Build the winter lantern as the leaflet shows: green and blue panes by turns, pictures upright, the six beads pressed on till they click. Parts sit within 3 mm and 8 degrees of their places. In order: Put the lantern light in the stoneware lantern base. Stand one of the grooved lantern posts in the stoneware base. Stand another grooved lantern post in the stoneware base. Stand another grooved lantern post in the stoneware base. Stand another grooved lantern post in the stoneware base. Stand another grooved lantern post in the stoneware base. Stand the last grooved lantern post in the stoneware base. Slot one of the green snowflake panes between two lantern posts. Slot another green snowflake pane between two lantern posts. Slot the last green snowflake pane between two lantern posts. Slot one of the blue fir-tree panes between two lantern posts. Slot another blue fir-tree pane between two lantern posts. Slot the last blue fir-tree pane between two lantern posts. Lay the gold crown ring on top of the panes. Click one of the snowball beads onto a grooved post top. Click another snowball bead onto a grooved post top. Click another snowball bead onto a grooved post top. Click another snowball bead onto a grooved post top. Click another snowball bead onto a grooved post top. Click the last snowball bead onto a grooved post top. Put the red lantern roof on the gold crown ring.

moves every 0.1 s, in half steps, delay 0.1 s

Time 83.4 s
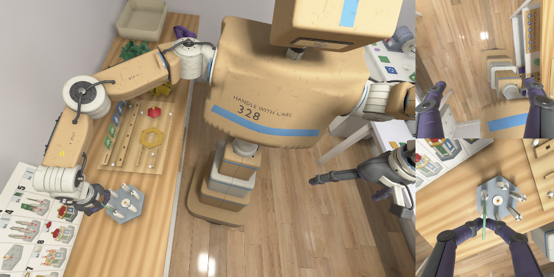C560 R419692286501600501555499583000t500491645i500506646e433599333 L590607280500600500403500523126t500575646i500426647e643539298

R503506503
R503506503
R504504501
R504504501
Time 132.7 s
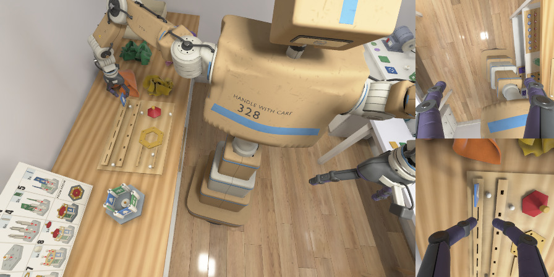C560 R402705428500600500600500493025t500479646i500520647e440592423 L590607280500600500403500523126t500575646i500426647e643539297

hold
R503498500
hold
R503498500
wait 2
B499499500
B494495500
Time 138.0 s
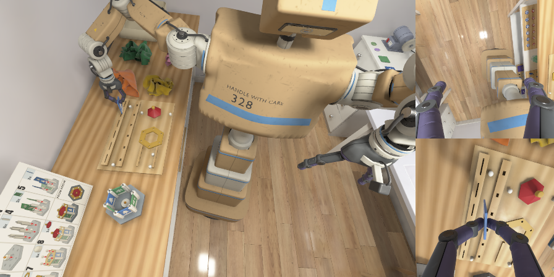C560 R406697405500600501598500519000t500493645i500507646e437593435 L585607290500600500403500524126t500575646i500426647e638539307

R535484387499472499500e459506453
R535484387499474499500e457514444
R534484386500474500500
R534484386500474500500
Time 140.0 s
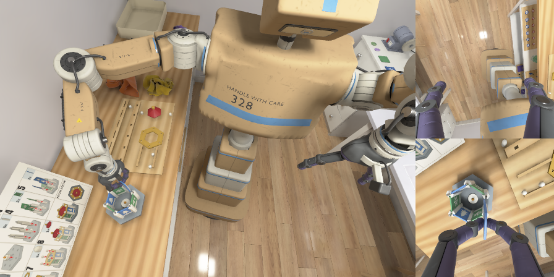C560 R433689306500600500555500584000t500493645i500507646e423596353 L585607290500600500403500524126t500575646i500426647e638539307

hold
hold
R503496503
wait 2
R503496503501500499500
R501500504503500497500
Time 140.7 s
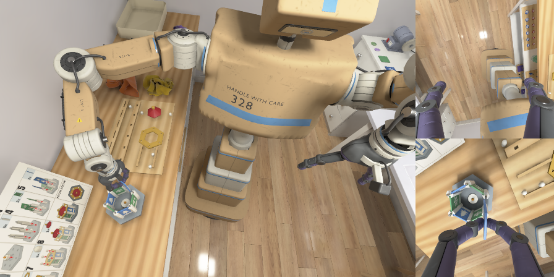C560 R433689306500600500555500583000t500493645i500507646e423596353 L585607290500600500403500524126t500575646i500426647e638539307

R501504504506502494500
R501506504
R503506503
R503508503
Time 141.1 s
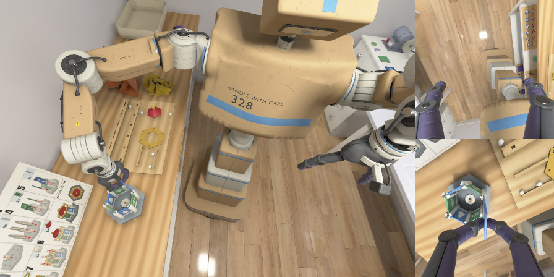C560 R432691307503600503556496583000t500493645i500507646e423597352 L585607290500600500403500524126t500575646i500426647e638539307

R503508503
R503506503
R503506503
R504506501
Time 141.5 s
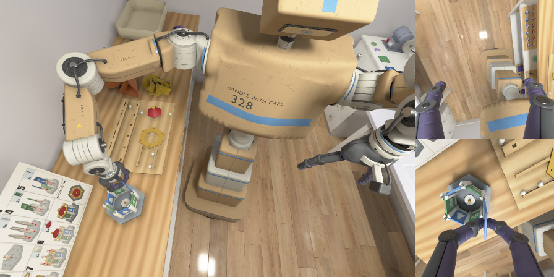C560 R432693307503600503556496583000t500493645i500507646e424598352 L585607290500600500403500524126t500575646i500426647e638539307

R503504500
R501504501
R503504503
R503502503
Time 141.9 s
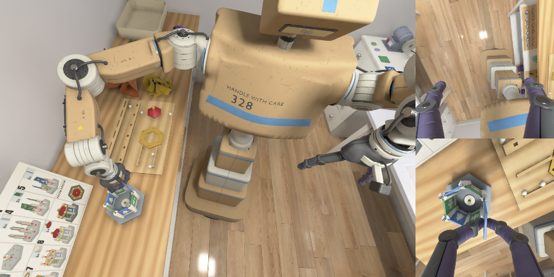C560 R432695307503600503556496583000t500493645i500507646e424599351 L585607290500600500403500524126t500575646i500426647e638539307

hold
hold
hold
R503512503
R503528503
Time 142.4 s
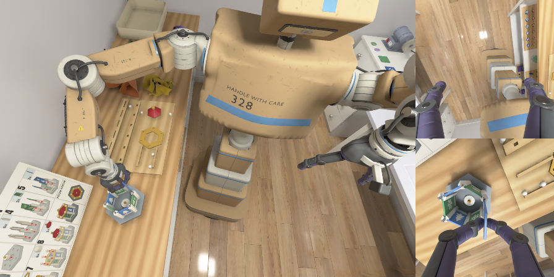C560 R432695307503600503556496583000t500493645i500507646e424599351 L585607290500600500403500524126t500575646i500426647e638539307

R501542501
R501552501
R504552501
R504546501
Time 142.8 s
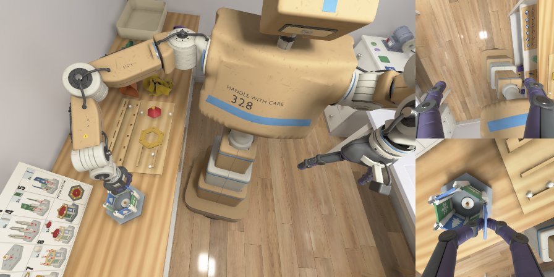C560 R432706307503600503556496583000t500493645i500507646e426606349 L585607290500600500403500524126t500575646i500426647e638539307

R503538503
R503528503
R503518503
R501510501
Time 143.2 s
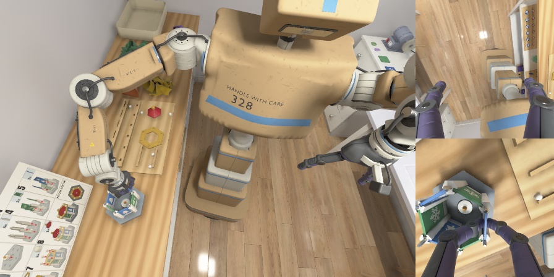C560 R432715307503600503556496583000t500493645i500507646e428610347 L585607290500600500403500524126t500575646i500426647e638539307

R501504501
hold
hold
R503496503t500508496i500487494
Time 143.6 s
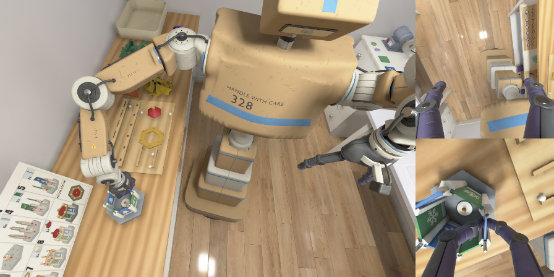C560 R432716307503600503556496583000t500493645i500507646e428611347 L585607290500600500403500524126t500575646i500426647e638539307

Rt500501500i500499500
R501494501t500498500i500502500
Rt500496500i500504500
R503494503t500492499i500507499
R504490501t500492500i500507500
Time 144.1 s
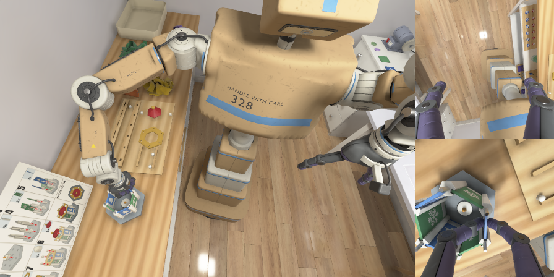C560 R432716307503600503556496583003t500490646i500510647e428611347 L585607290500600500403500524126t500575646i500426647e638539307

R504474501t500495500i500505500
R501458504499500501500
R501444516499510501500
R503440531499524501500
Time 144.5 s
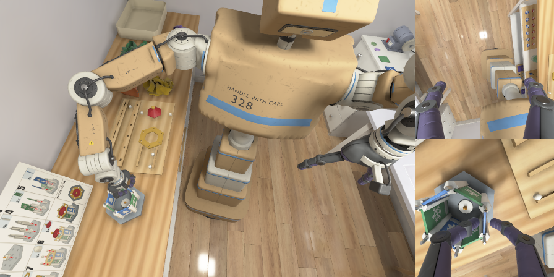C560 R432709307502600502557497582017t500483646i500517646e425606351 L585607290500600500403500524126t500575646i500426647e638539307

R502456557500544503500
R501472578500564503500
R501480592500574500500e474488576
R499484591500572500500
